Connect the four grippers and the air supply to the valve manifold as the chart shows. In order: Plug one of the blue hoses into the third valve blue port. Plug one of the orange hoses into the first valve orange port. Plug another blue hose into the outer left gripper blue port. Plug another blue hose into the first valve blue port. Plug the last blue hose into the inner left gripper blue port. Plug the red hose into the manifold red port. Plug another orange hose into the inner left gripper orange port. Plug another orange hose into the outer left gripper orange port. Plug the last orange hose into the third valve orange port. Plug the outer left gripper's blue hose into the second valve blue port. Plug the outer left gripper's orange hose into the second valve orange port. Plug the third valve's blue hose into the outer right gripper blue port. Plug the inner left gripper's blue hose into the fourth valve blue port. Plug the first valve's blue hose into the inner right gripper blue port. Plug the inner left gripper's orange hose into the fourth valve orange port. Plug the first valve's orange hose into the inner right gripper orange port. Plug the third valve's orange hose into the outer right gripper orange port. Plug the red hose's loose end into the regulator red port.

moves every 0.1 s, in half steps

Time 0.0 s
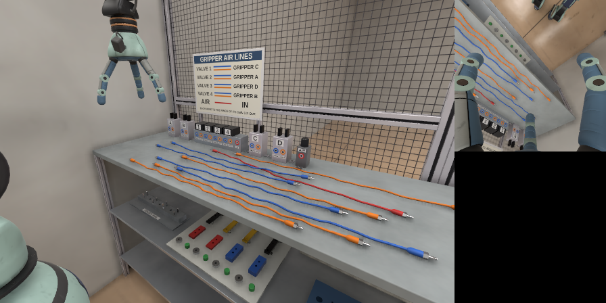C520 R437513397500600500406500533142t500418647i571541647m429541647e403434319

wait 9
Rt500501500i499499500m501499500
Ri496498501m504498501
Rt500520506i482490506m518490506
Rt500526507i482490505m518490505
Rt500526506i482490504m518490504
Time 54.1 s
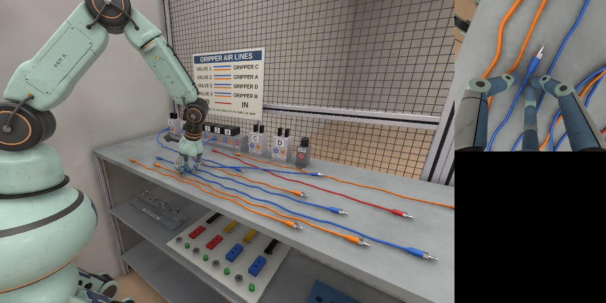C520 R457587443476594524562496578012t500475646i508505647m493505646e422459414

hold
Rm503498501
Rt500505500i496498498m502498500
Rt500505500
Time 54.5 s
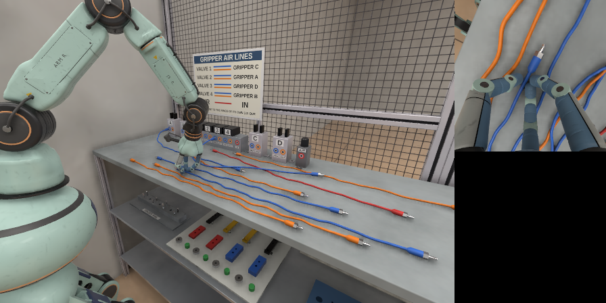C520 R457587443476594524562496579007t500480646i508503649m496503647e422459414

Rt500505500
Rt500505500i493498498m503498500
Rt500504500i492498498m504497500
Rt500505500
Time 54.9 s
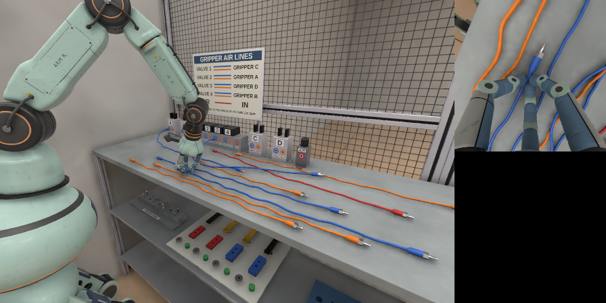C520 R457587443476594524562495579004t500483647i508502650m497502648e422459414

Rt500506500
Ri492498497m502499499
Rt500503499i491498496m504497498
R500510504t500514493i477489486m518489488
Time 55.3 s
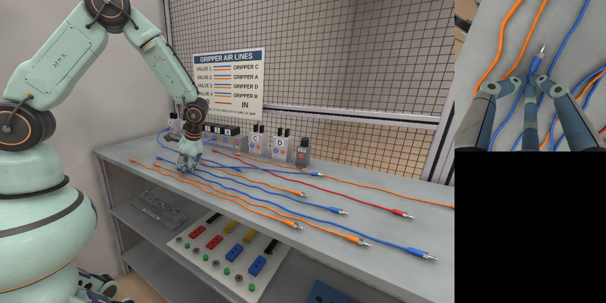C520 R457587443476594524562495579003t500485648i508503650m497503648e422459414

R500506504t500523486i466482472m529482475
R500496504t500529481i461480463m535479465
R498486502
R500476500t500525484i464482468m532482470
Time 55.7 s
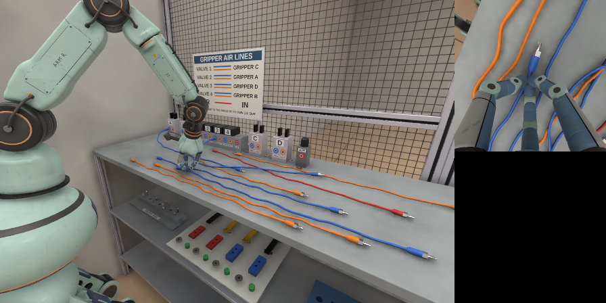C520 R457585444476594525562495579000t500486647i507501649m497501648e421458414

R500468498t500519489i470486477m526486479
R500464500t500514493i477490485m519489486
R500466500
R500474500m520489486
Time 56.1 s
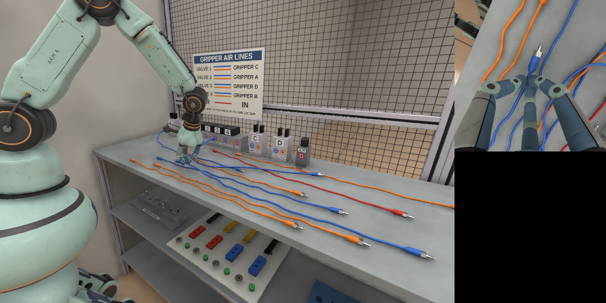C520 R457578443476594525562495579001t500485647i507501649m497502648e417454412

hold
hold
hold
hold
R495490518496508496500
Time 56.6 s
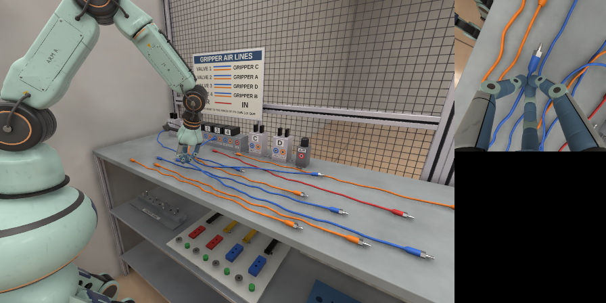C520 R457577443476594525562495579001t500485647i507501649m497502648e416454412

R489478539493518493500
R483468557491528491500
R480464567489534489500
R478464570489538487500
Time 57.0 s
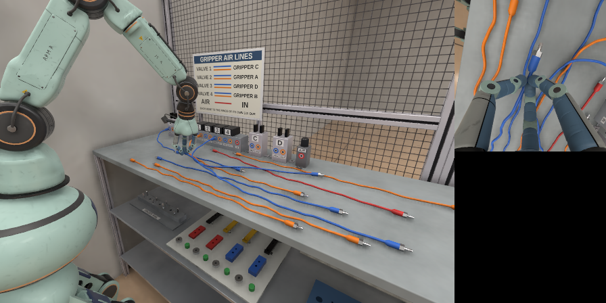C520 R454571455487597521575495565001t500485647i507501649m497502648e407449415

R478466572489540487500
R480472573491540489500
R482476571495540490500
R480482569499540490500
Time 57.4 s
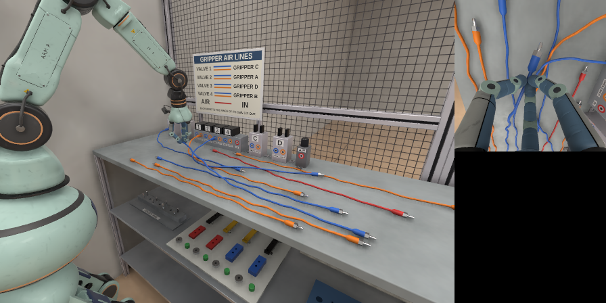C520 R450565471502599516591492541001t500486647i507501649m497502648e398446419

R480488571503542492500
R480494569505542492500
R480500567507542493500
R480502567508542495500
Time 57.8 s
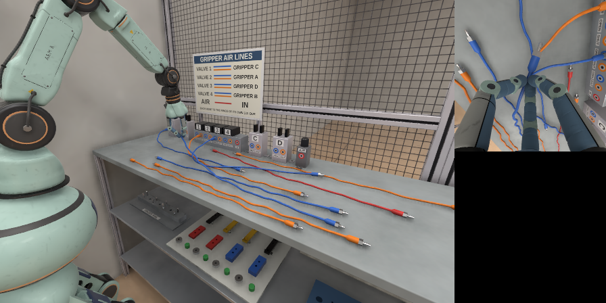C520 R447563486513598516598485510001t500486647i507501649m497502648e395447424

R480506567510542495500
R482510569514540495500
R480514569516540497500t500516492i475489483m521488484
R480514569516540499500
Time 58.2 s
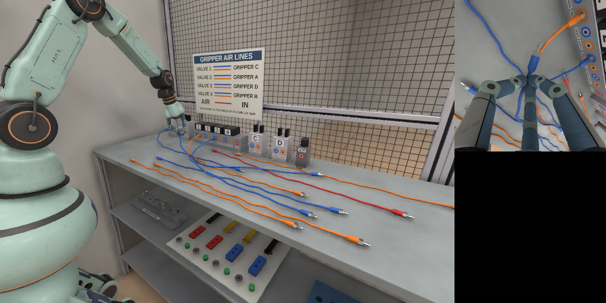C520 R443565501522596520596482478001t500486647i507501649m497502648e393451431

R482516567518538499500t500519490i471487479m524486481
R487520563518538499500t500514493i476490484m519489486
R493524560520540502500t500517491i473488481m523487483
R502528550518538501500t500520489i470486477m526485479
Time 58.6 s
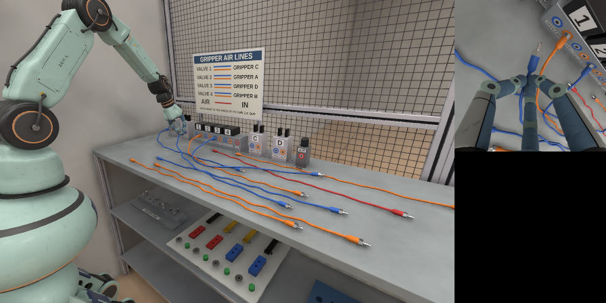C520 R440569516528593525585487449001t500486647i507501649m497502648e393456440

R510530543516536501500t500522487i467484473m528484475
R511528531514528503500t500525485i464483470m531482472
R510522519510520503500t500527483i462482466m533481468
R507510509506512500500t500526484i463482467m532482470
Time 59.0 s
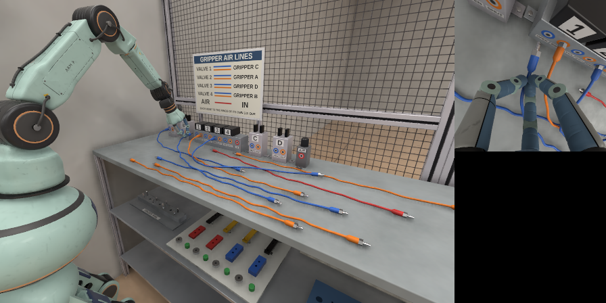C520 R442575523532591527573494432000t500486647i507500649m498501648e395462446

Rt500520489i469486477m526485479
Rt500514493i476490485m519489487
hold
Ri476490484m519489486
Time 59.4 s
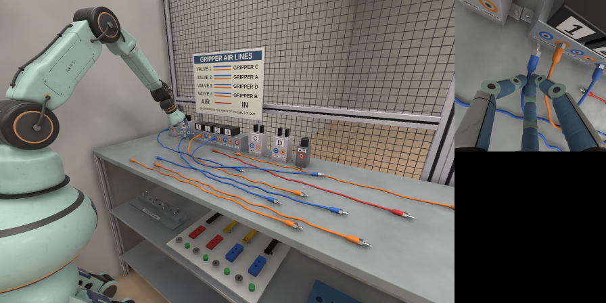C520 R443576523533590527571495430001t500485647i507500650m497501648e395462446

R506502500
R514504503
R518504503
hold
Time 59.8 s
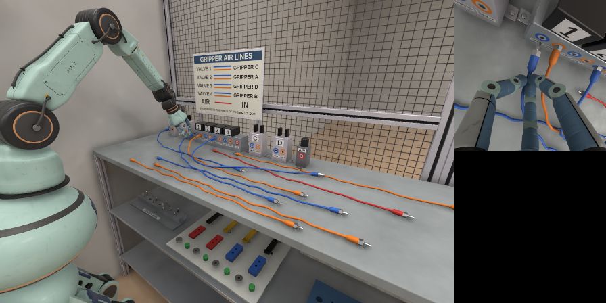C520 R445576524533590527571495430001t500485647i507500649m498501648e396463447

R502502500
hold
hold
R502502504
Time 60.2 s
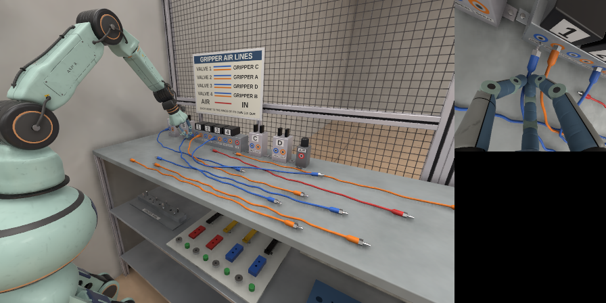C520 R446576524533590527571495430001t500485647i507500649m498501648e396464447

R503504506
R505504506
R506504504
R504504504
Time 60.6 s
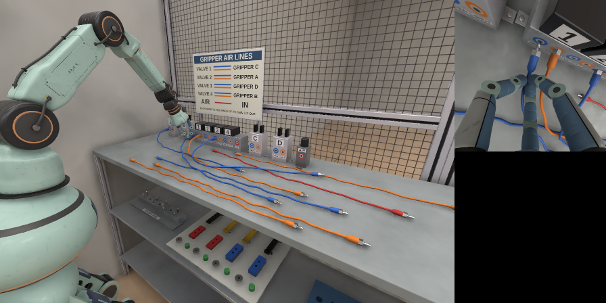C520 R447577525533590527571495430001t500485647i507500649m498502648e397465448

R504504504
R504502504
R504500504
R504498504
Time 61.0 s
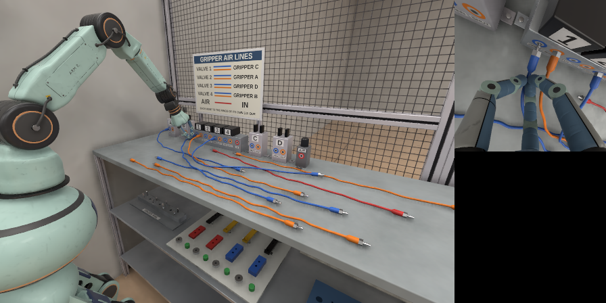C520 R447578526533591527571495430001t500485647i507500649m498502648e397466449

hold
hold
Rt500517491i473488481m522487483
Rt500521488i468486475m527484477
R503500506t500524486i465484472m530483474
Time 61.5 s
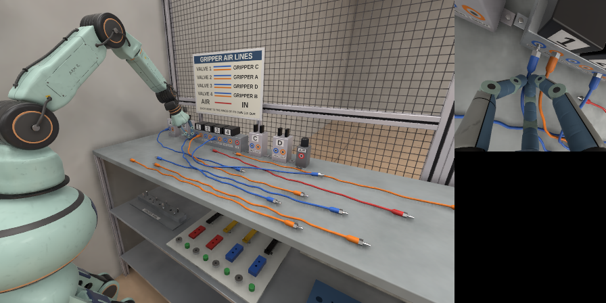C520 R448578526533591527571495430000t500486647i507500649m498501648e397466449

R507500513t500526484i463483468m532482470
R511500515t500528482i461481463m534480466
R513500517
R514500519
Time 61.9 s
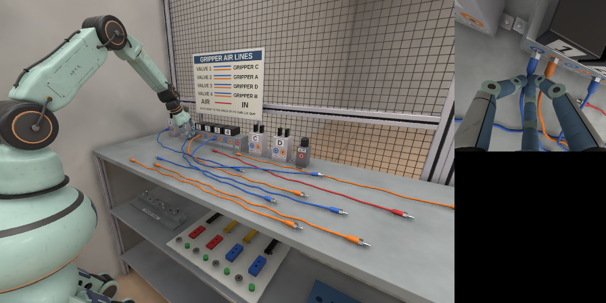C520 R449577528533591527571495430000t500486647i507500649m498501648e398468450

R516500519
hold
R509500511
R504500504
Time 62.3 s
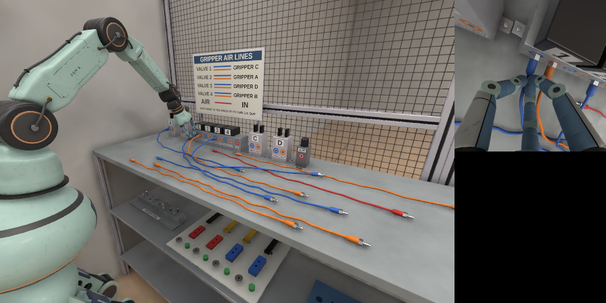C520 R450577529532591526571495430000t500486647i507500649m498501648e399469451

R500502498
R497502494
R493502491
R495502492500502500500
